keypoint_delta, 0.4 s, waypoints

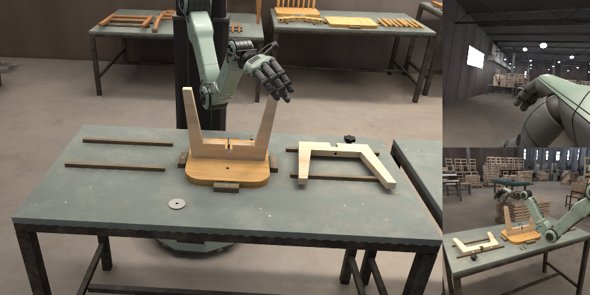R 198 438 1119, 56 62 -55, -15 -58 -80, 73, tips 19 10 149, 27 102 150, 6 102 150, -16 103 146. Base. Camera 753, 1 49 87, 100 -2 0

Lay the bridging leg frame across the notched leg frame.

R609530484436537534512549543t500500500i500500500m500500500r500500500
